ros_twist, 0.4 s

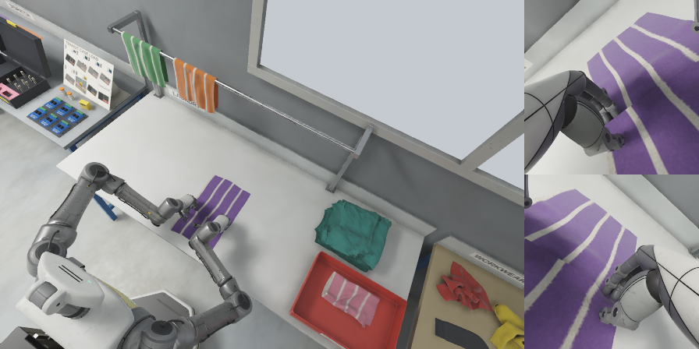R 627 -85 17, 1 0 -100, 100 0 1, 19, tips 15 28 134, 25 62 136, 7 64 135, -12 62 132. L 625 104 16, 1 0 -100, -100 -1 -1, 23, tips 15 -27 134, 25 -67 135, 6 -67 135, -11 -63 131. Base. Camera 174 -432 1461, 50 19 -84, 50 -86 11

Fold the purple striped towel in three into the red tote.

right_twist: {linear: {x: 0.001, y: -0.001, z: 0.002}, angular: {x: 0.00, y: 0.00, z: 0.00}}
right_gripper: {position: 0.002}
right_thumb: {thumb_x: 0.002, thumb_y: 0.015, thumb_z: 0.001}
right_index: {index_x: 0.000, index_y: -0.019, index_z: 0.000}
right_middle: {middle_x: 0.000, middle_y: -0.016, middle_z: 0.000}
right_ring: {ring_x: 0.000, ring_y: -0.019, ring_z: 0.000}
left_twist: {linear: {x: 0.000, y: 0.001, z: 0.001}, angular: {x: 0.00, y: 0.00, z: 0.00}}
left_gripper: {position: 0.008}
left_thumb: {thumb_x: 0.002, thumb_y: -0.014, thumb_z: 0.001}
left_index: {index_x: 0.000, index_y: 0.015, index_z: 0.000}
left_middle: {middle_x: 0.001, middle_y: 0.014, middle_z: 0.000}
left_ring: {ring_x: 0.000, ring_y: 0.016, ring_z: 0.000}
cmd_vel: {linear: {x: 0.000, y: 0.000}, angular: {z: 0.000}}
